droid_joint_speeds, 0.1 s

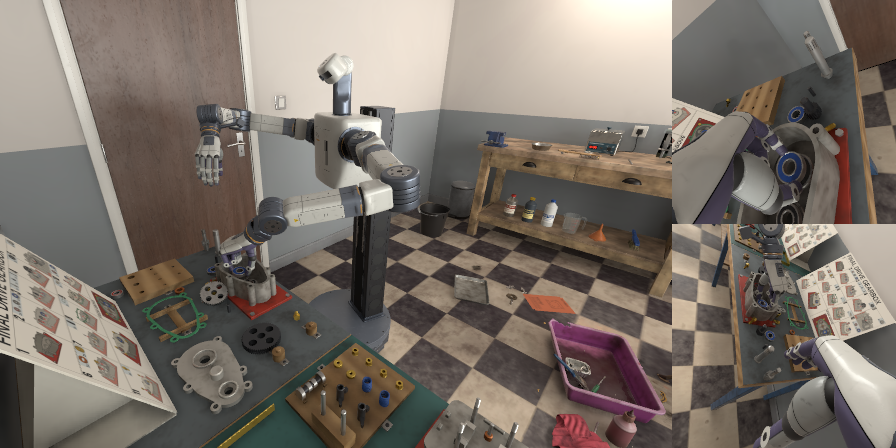R joints 98 26 -85 91 103 -62 -9, 539 33 1073, 0 0 -100, 27 96 0, 96, tips 15 -12 123, 21 106 124, 4 106 125, -13 107 122, -28 104 102. L joints 67 78 -78 97 106 -42 -31, 542 373 898, 7 -8 -99, -77 64 -10, 21, tips 15 -22 124, 15 -72 125, 7 -45 62, -10 -42 56, -22 -42 51. Torso joints 669. Base. Camera 621 1167 1379, -39 -82 -41, -91 42 1

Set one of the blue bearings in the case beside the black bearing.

[0.00, 0.00, 0.00, 0.00, 0.00, 0.00, 0.00, 0.00, 0.000, 0.000, 0.000, 0.000, 0.000, 0.000, 0.000, 0.000, 0.000, 0.000, 0.000, 0.000, 0.000, 0.000, 0.000, -0.05, -0.02, -0.01, -0.02, 0.01, 0.05, -0.04, 0.94, 0.000, 0.000, 0.000, 0.000, 0.000, 0.000, 0.000, 0.000, 0.000, 0.000, 0.000, 0.000, 0.000, 0.000, 0.000, 0.000, 0.000, 0.000, 0.00]
